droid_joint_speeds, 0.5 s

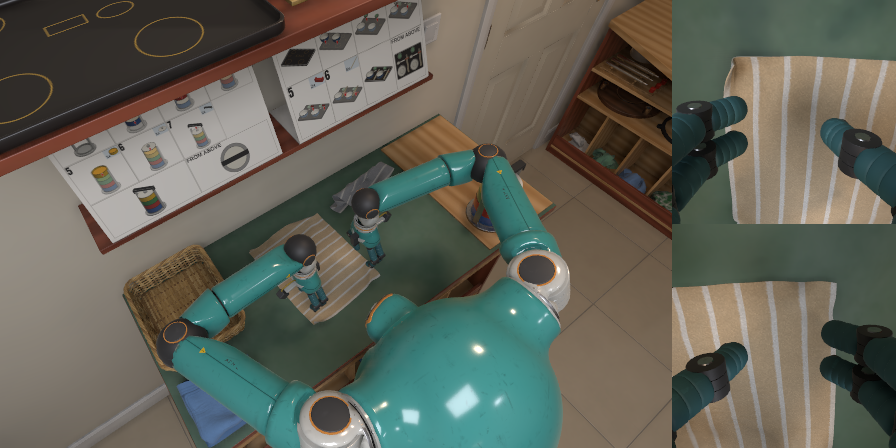R joints 84 50 -76 111 84 -83 -109, 405 -106 95, 0 -1 -100, -99 -13 0, 42, tips 0 -30 145, 12 30 146, -12 29 146. L joints 82 48 -73 115 -98 86 91, 383 89 95, 1 0 -100, 99 13 0, 43, tips 0 30 145, 12 -29 147, -12 -29 147. Torso joints 479. Base. Camera -78 271 1148, 48 -29 -83, -55 -84 -3

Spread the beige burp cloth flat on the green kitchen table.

[-0.17, -0.04, -0.11, 0.10, -0.23, 0.11, 0.11, 0.66, 0.000, 0.000, 0.000, 0.000, 0.000, 0.000, 0.000, 0.000, 0.000, -0.17, -0.06, -0.13, 0.11, -0.25, -0.09, 0.17, 0.66, 0.000, 0.000, 0.000, 0.000, 0.000, 0.000, 0.000, 0.000, 0.000, 0.000, 0.000, 0.000, 0.000]
